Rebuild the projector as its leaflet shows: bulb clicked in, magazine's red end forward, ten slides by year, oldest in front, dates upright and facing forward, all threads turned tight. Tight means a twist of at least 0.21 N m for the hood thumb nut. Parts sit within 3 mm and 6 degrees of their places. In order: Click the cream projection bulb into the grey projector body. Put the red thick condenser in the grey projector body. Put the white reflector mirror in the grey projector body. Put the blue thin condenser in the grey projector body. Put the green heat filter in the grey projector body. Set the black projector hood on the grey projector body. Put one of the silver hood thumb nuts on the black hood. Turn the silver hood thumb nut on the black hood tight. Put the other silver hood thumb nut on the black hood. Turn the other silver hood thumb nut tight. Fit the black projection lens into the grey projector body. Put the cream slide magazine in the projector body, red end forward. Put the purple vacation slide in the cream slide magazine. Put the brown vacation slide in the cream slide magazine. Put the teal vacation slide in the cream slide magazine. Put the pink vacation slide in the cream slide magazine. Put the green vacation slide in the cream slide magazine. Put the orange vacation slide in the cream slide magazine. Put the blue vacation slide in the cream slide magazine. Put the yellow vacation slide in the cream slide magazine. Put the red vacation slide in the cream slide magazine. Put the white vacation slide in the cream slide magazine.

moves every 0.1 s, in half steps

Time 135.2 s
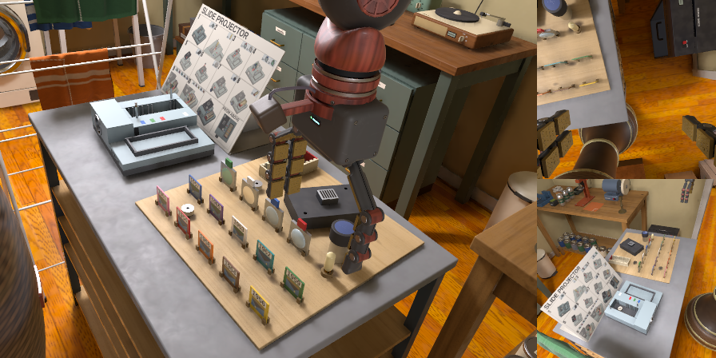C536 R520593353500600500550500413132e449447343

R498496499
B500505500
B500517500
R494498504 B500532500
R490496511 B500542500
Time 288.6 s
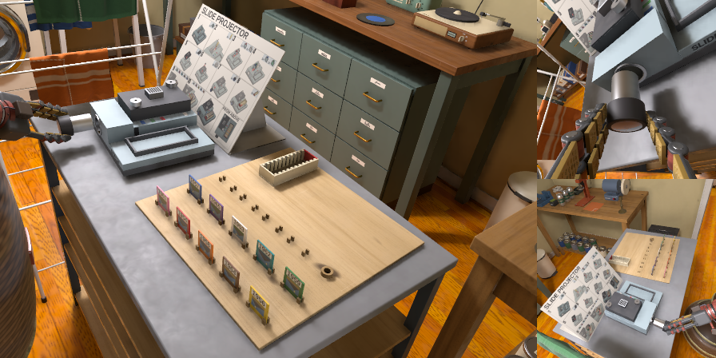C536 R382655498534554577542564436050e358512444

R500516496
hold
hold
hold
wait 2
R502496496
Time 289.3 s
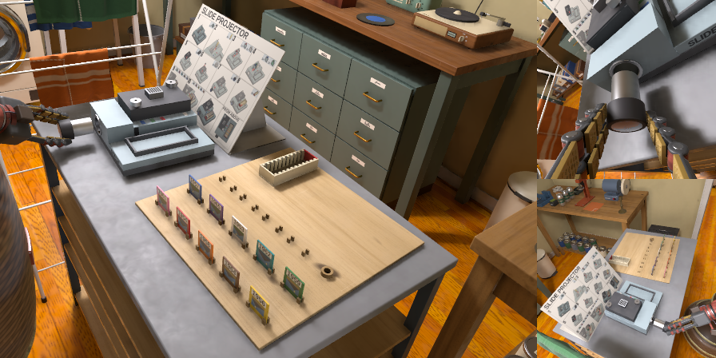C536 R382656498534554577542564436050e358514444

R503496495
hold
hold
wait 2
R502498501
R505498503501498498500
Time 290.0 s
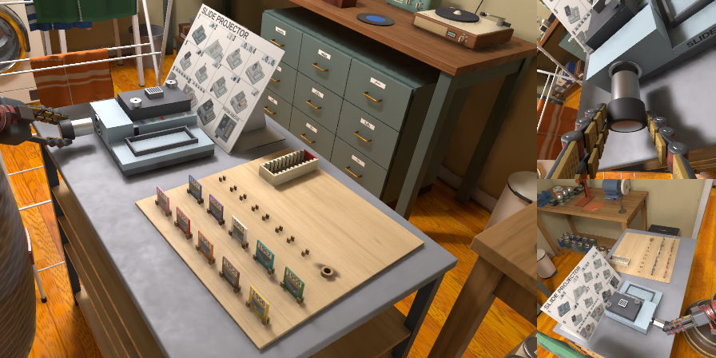C536 R382656497534554577542564436050e359514444

R507498504
R509496504
R509496504
R510496503
R510496503
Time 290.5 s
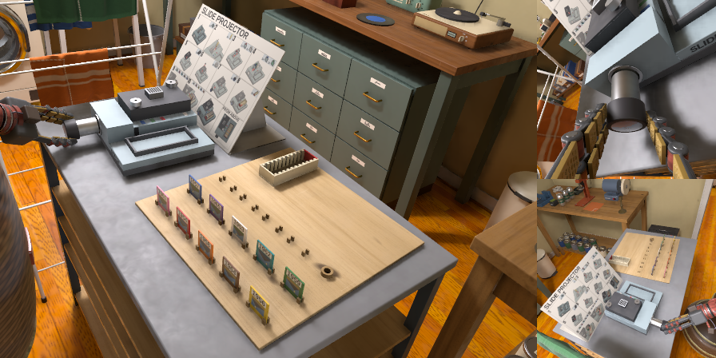C536 R384657499534554577543564436050e362515445

R509494504
R509494504
R509494504
R509496504
R509496504
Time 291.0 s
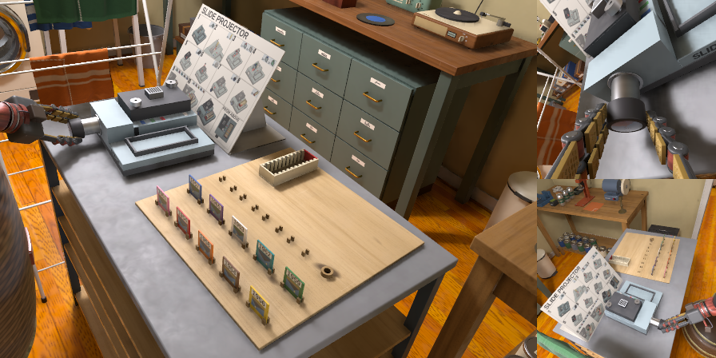C536 R387657501534554577543564436050e365515446

R509496504
R509494504
R509494504
R509494504
R511496505
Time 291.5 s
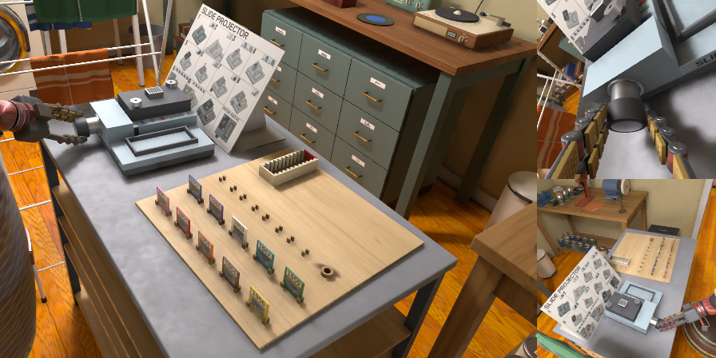C536 R390657502534554577543564436050e367515446

R511496505
R509496504
R507496504
R509496504
R509496504
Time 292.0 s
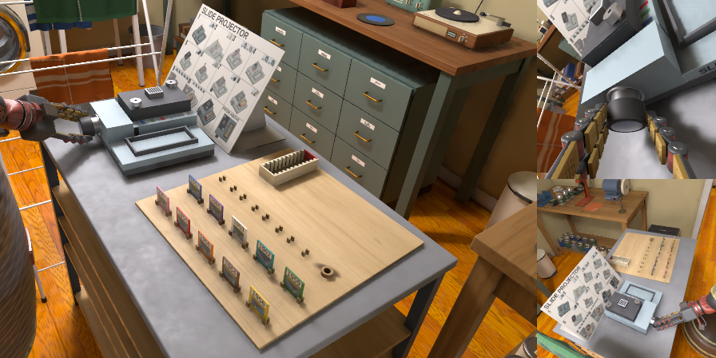C536 R392657504534554577543564436050e370515447

R511494505
R509494504
R509496504
R509496504
R509496504
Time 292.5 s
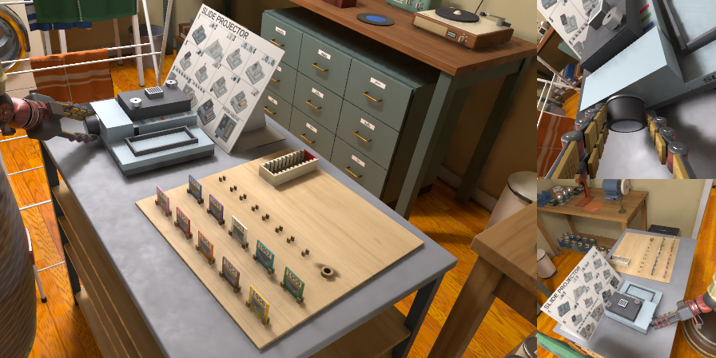C536 R395657506534554577543564436050e373515448

R509494504
hold
R501496498
hold
hold
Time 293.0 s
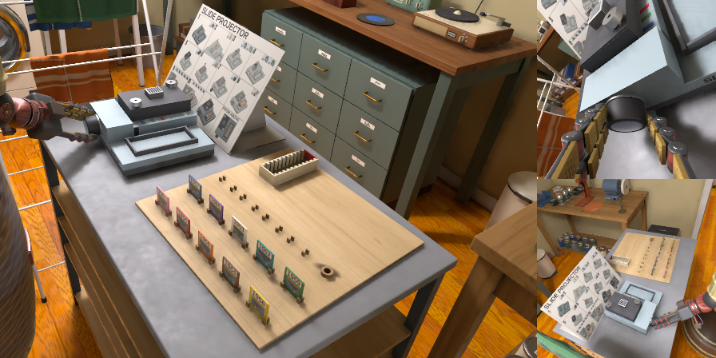C536 R395657506534554577542564436050e373515448

R501496498
hold
hold
R501496498500500500514
hold
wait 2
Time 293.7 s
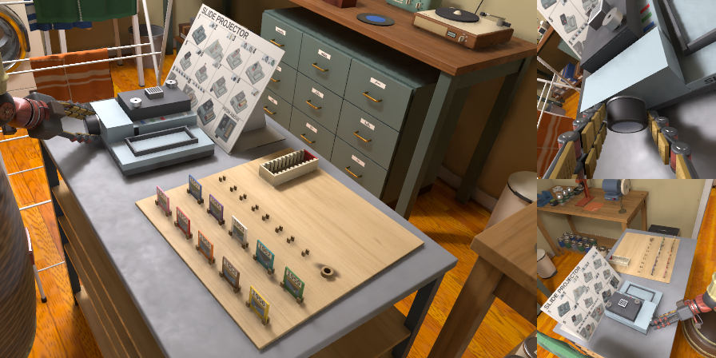C536 R395657506534554577542564436058e373514448

hold
hold
R501488489
R503470475
R509442464497498501500
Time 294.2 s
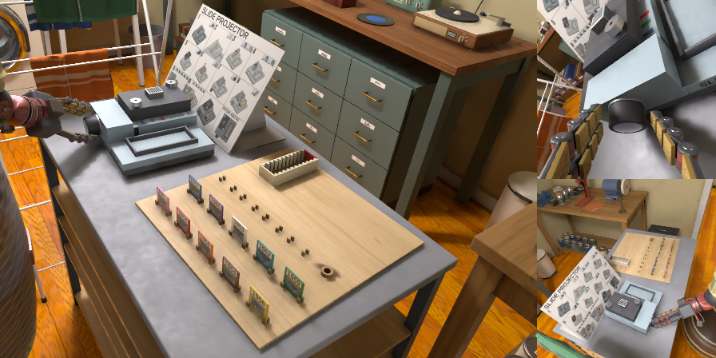C536 R396653503534555577543564436064e373512447

R510412465488494505500
R530402475478494509500
R572426484468498511500
R611464487463502513508
R630492490464504514500
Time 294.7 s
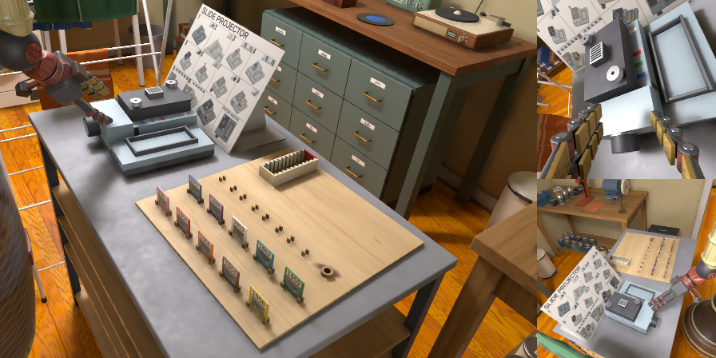C536 R413637498526574562539551423064e390485437

R632504489467504513500
R630508488469502509500
R630506488471500508500
R630504485471498508500
R631504486471496506500
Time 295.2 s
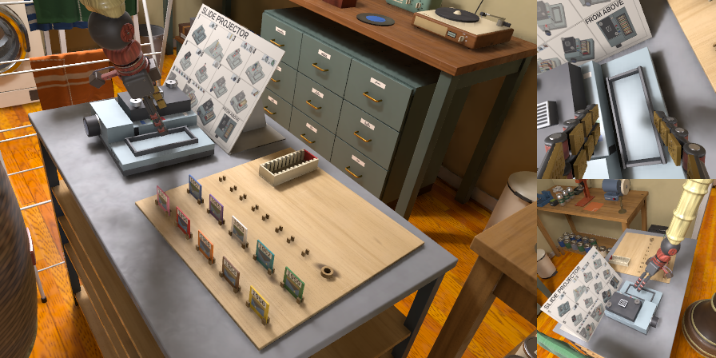C536 R447640496519590540536532412072e416480432

R630506488471492504500
R630508488471490504500
R632508484473486505500
R636506482473486505500
R632506484475482506500
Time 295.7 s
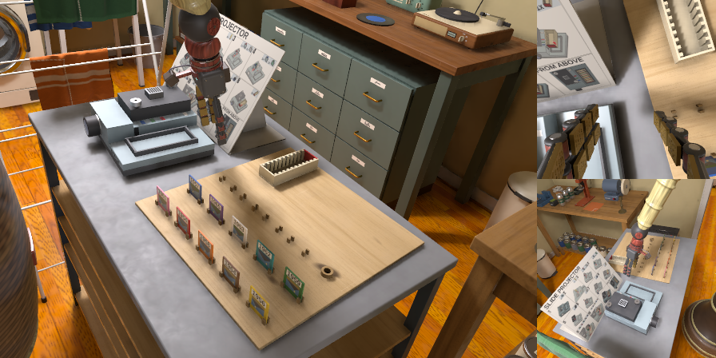C536 R481643494511598518545511412072e436488431

R630504488478482505500
R630506488481480506500
R626506488483480507500
R617506488486482506500
R603504490488486505500
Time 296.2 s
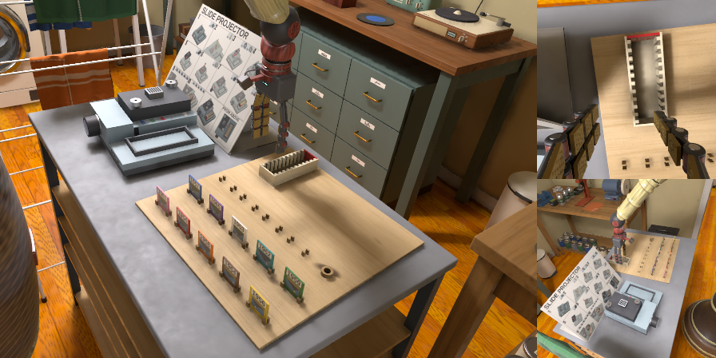C536 R514645492502600503560502420072e455506430

R584506492494488504500
R561510494496490503500
R531518495
R511518496
R499510497
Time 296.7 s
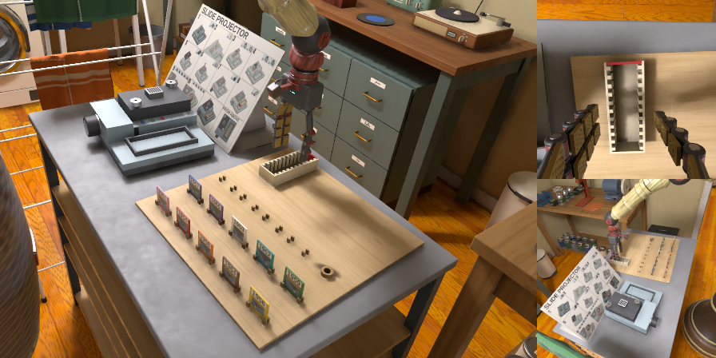C536 R525649492499600500564501423072e462521429

hold
hold
hold
hold
R499510497
R501524498
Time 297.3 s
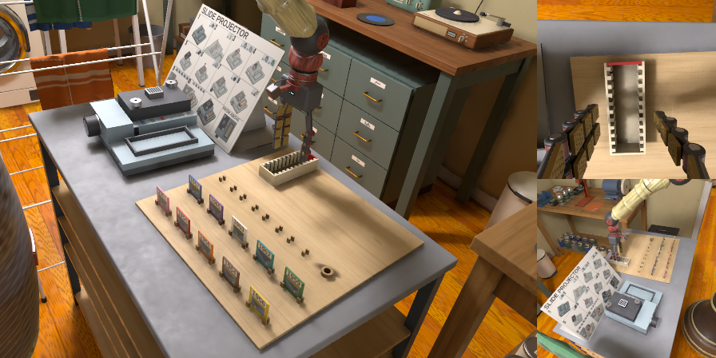C536 R525650492500600500564501423072e462521429

R499534497
R501530498
R499526497
R499520497501500498500
hold
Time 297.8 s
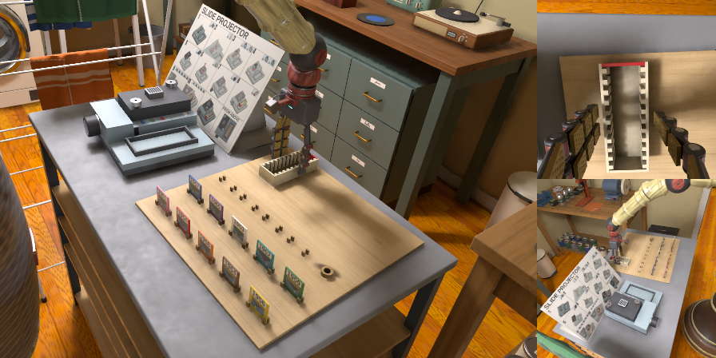C536 R525658492499600500564501423072e463529430

hold
R497496496
R497498496500500500476
hold
R499494497
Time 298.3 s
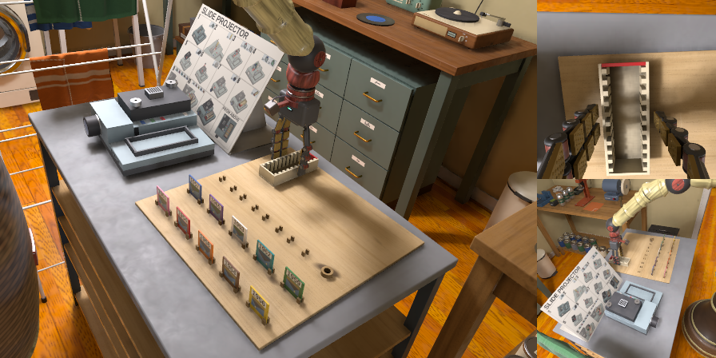C536 R525660492500600500564500423072e463530430

hold
hold
hold
hold
hold
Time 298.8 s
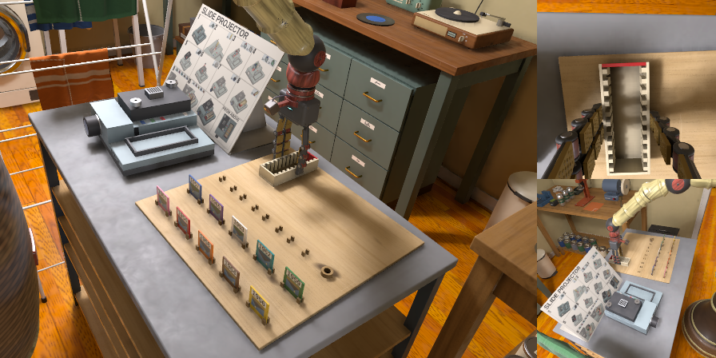C536 R525659492500600500564500423057e463529430

hold
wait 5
R497496496
hold
hold
R493472492500498500500
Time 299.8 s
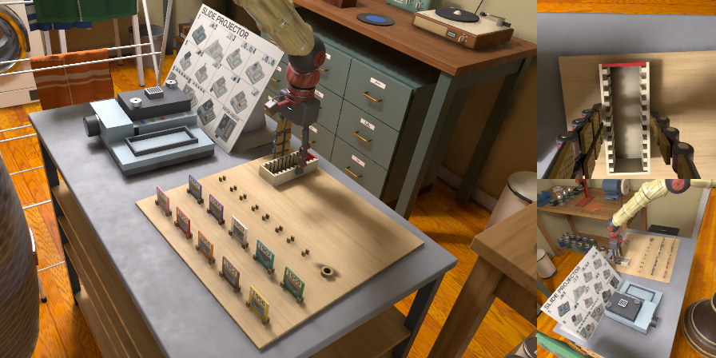C536 R525659492500600500564500423057e463529430

R486452489500490500500
R469450481501468498500
R450470467500446500500
R440484459499434502500
R440486459499432502500
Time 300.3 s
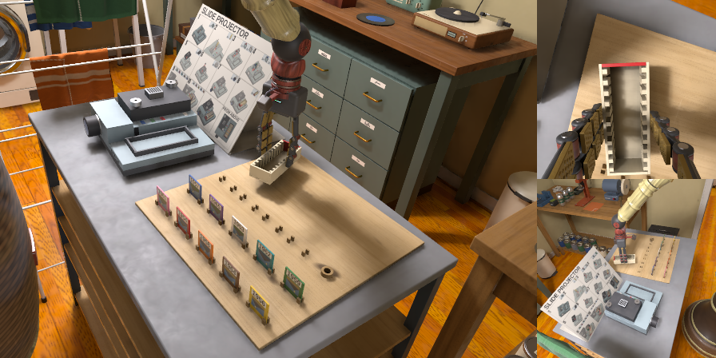C536 R516652486500600501586500449057e459513428

R433488463498432499500
R428486469498430499500
R420482481499430502500
R418482491499430502500
R427486500500430500500
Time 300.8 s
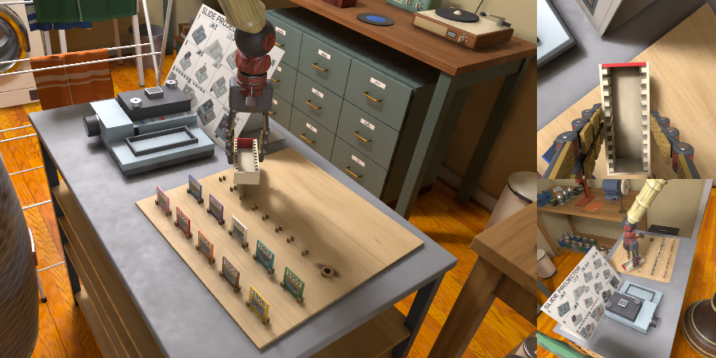C536 R497649480500600501600500509057e451499428

R437488505500430500500
R445488509499432502500
R446488511499432502500
R443486517500430500500
R439486519500430500500
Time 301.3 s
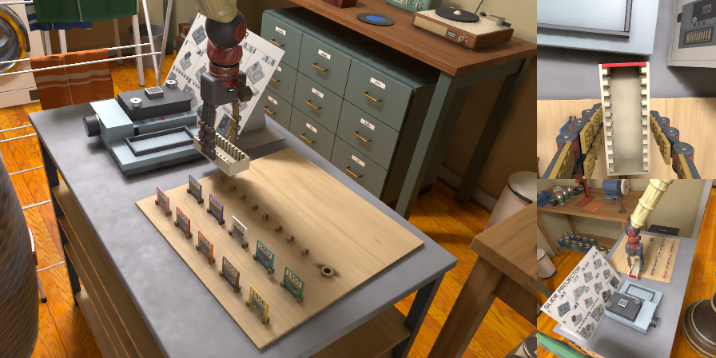C536 R482647483500600500575500566057e443494431

R436486522500432500500
R437486525500432500500
R435486528500430500500
R434484530499430502500
R432484529499430502500
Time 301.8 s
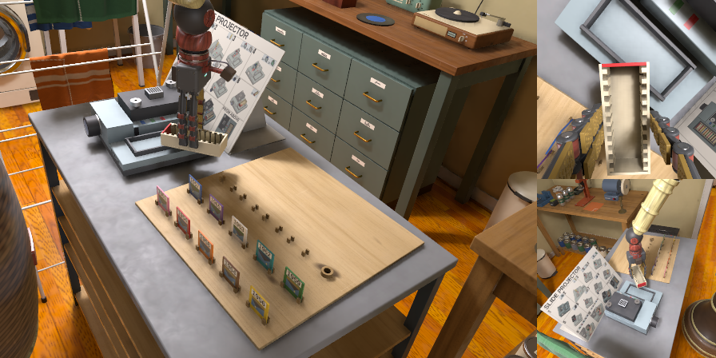C536 R464644491500600500516500599057e433491435

R432484529502432501500
R433486528502432501500
R437486529500434500500
R443486526500440500500
R451490523502448501500
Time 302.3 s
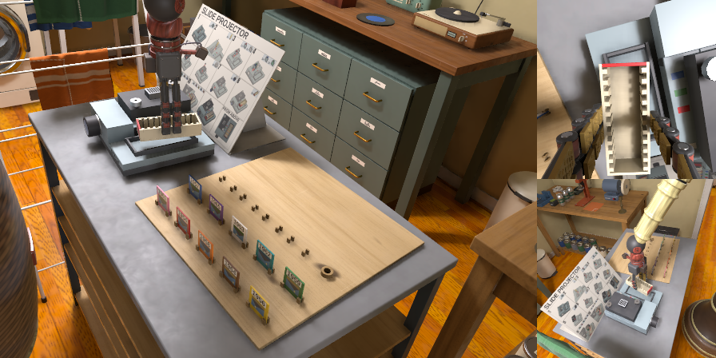C536 R449642498501600500463501593057e423489439

R464500514501462503500
R477512506499476502500
R488516503500488500500
R496514500
R499508497
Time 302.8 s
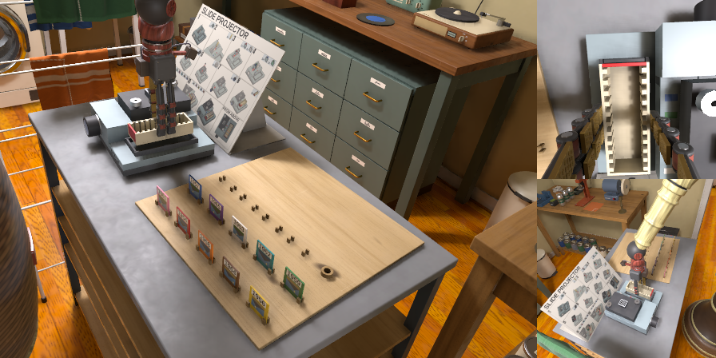C536 R443645501500600500445500583057e420491442

hold
hold
hold
R499498497
R499500497
R501502498
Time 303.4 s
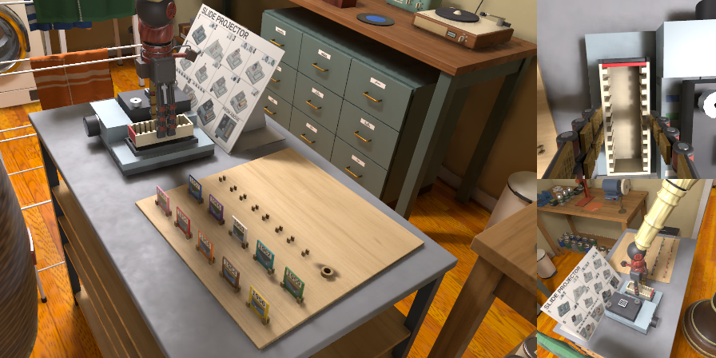C536 R443646501500600500445500583057e420492442

R501504498
R499506497
R499506497
R499506497
R499506497
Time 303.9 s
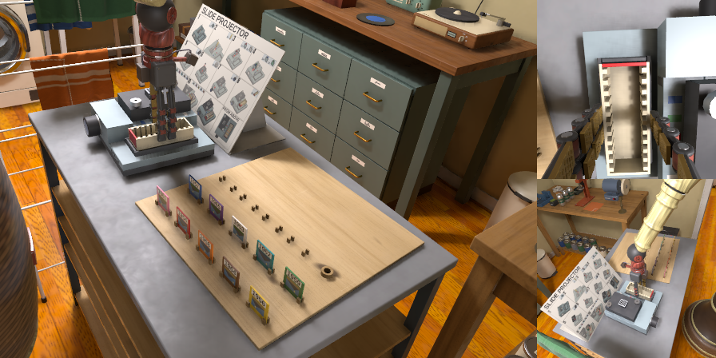C536 R443649501500600500445500583057e420494443

R499506497
R499506497
R499506497
R499506497
R499504497
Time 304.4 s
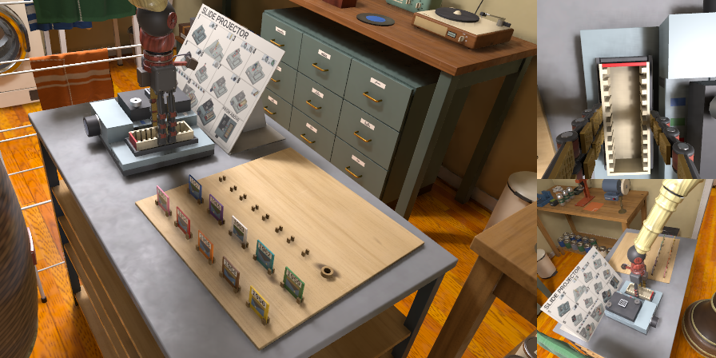C536 R443651501500600499445500583057e421496444

R499494497
hold
hold
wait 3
R499496497500500500510
R499496497500500500509
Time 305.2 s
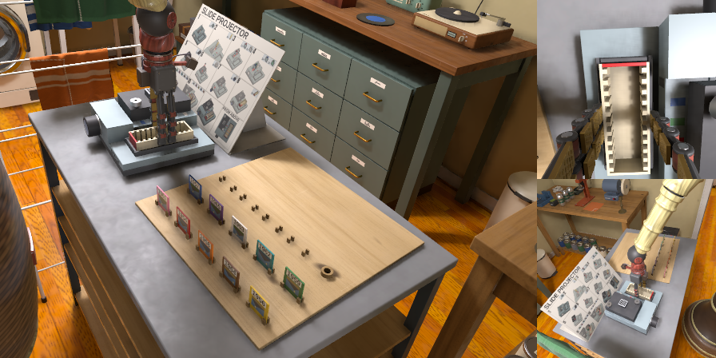C536 R443651501500600500445500583057e421496444

hold
hold
hold
hold
R499492497
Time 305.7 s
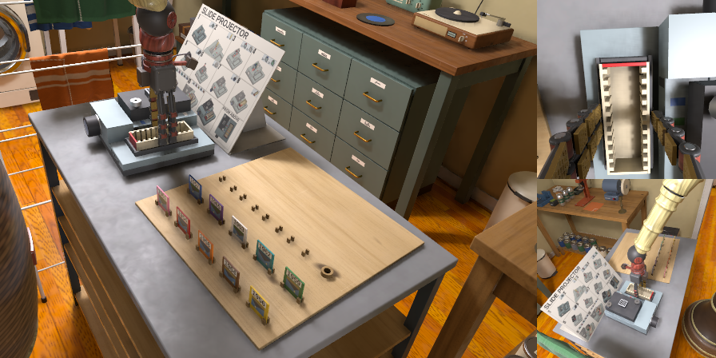C536 R443651501500600500445500583066e421496444

R500470496
R506450487500504500500
R529450454500528500500
R552468416499556502500
R567486395499572502500
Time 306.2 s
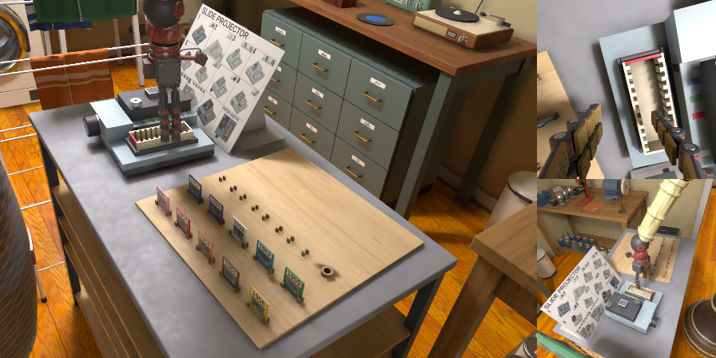C536 R451643490499600500469500595066e424487437

R573492391500576500460
R572498388500576500460
R571498390498576499460
R570498389498576499500
R571498390498574499500
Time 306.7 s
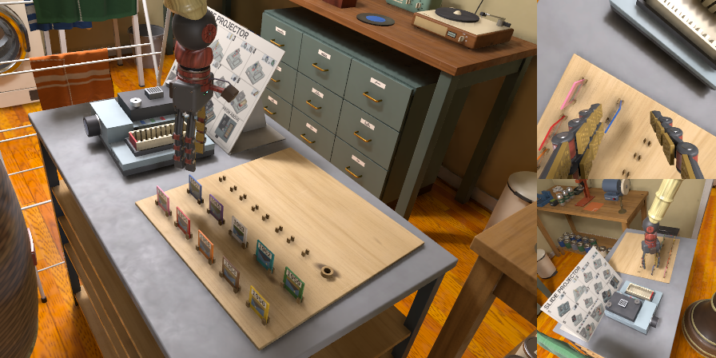C536 R470643462499600501536500593060e438482423

R566496396498570499460
R559498406498564499460
R548500423498554499467
R538506441498542499500
R522514464498524499500
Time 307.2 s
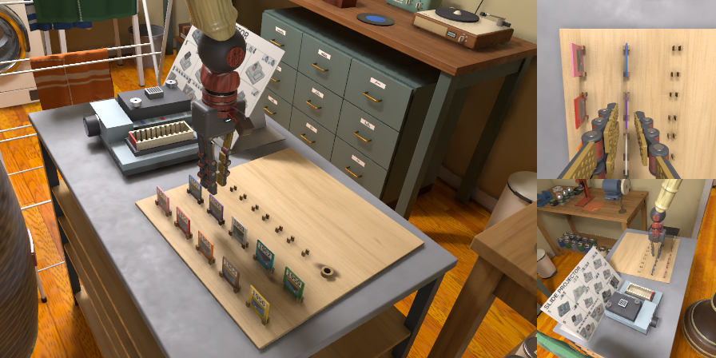C536 R483643443499600501574500567021e448481411

R508520484
R501514494
R501502498
hold
hold
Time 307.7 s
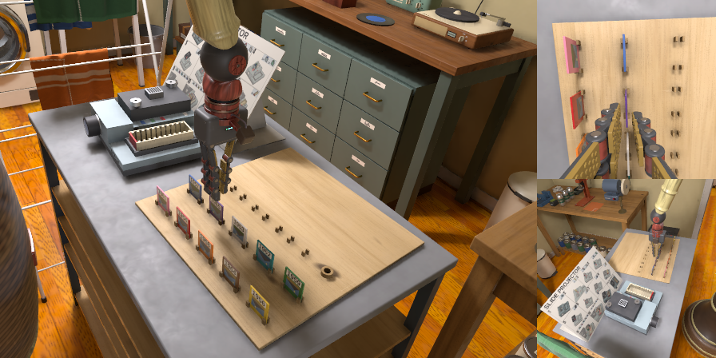C536 R484647441499600500576500565014e450483410

R498510499500502500500
R496524503498504499500
R496530503
R498522499
R499510497
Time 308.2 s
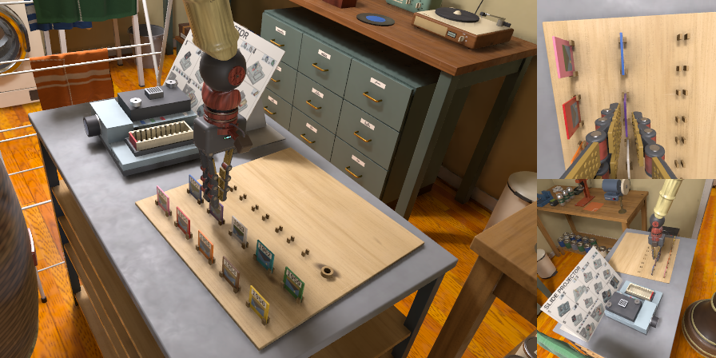C536 R484653442499600499577501563015e452487413

hold
hold
R499496497500500500486
hold
hold
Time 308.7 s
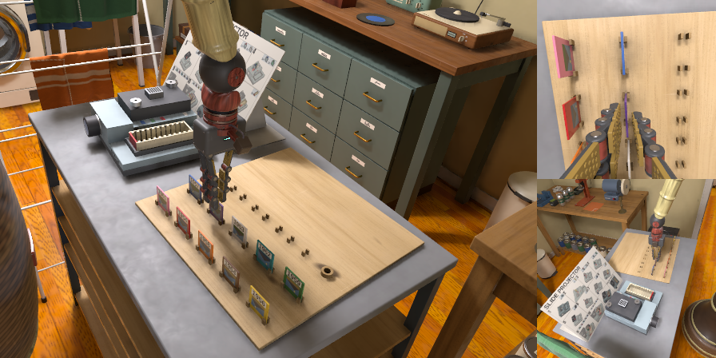C536 R484653442499600499578501563014e452488413

hold
hold
hold
hold
hold
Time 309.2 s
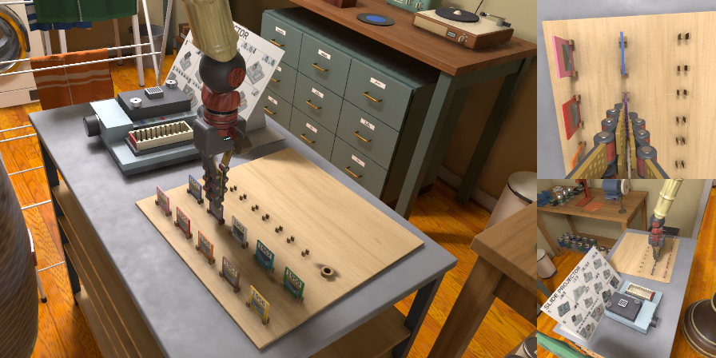C536 R484653442499600499577501563002e452488413

hold
hold
hold
hold
R499472497
R497444501
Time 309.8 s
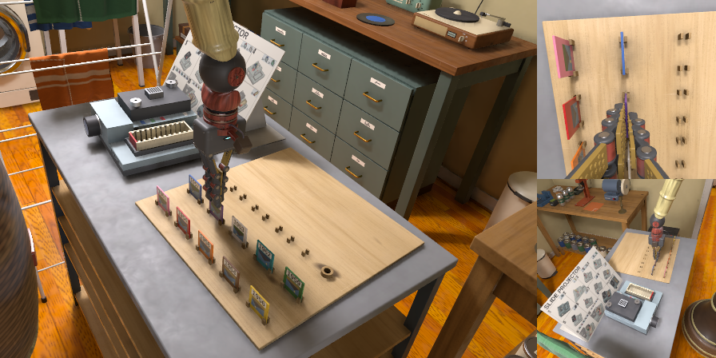C536 R484653442499600499577501563002e451487413

R489422523502500501500
R475422552502502501500
R465442585502504501500
R457468606504506502500
R453484615505506503500
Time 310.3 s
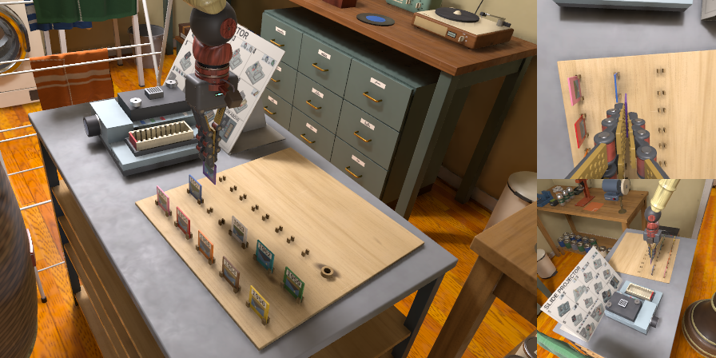C536 R477636458500600501579500561002e441477416

R454484618505506503500
R453482615507506504500
R451482614507506504500
R452480612507506504500
R454482609506504505500
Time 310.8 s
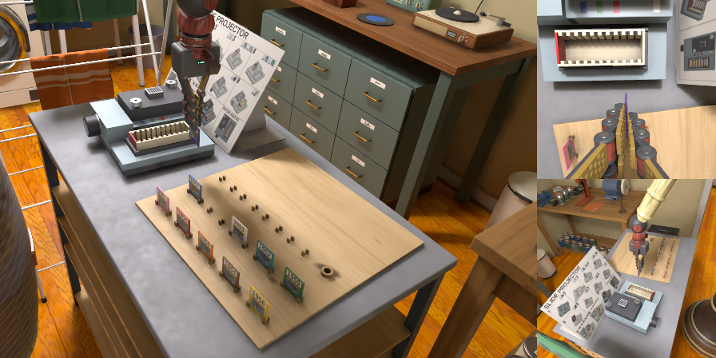C536 R465632488498600504582499557002e431481429

R460486596506504505500
R467488582
R476500557505502503500
R484512537
R492518516
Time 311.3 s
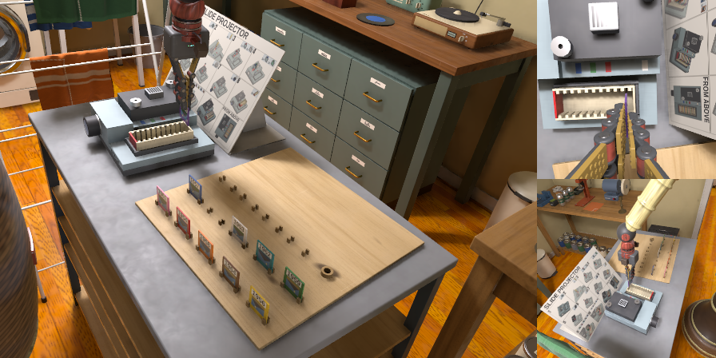C536 R457632507495600507583500555002e427487437

R498514504
R500508496502500501500
hold
hold
hold
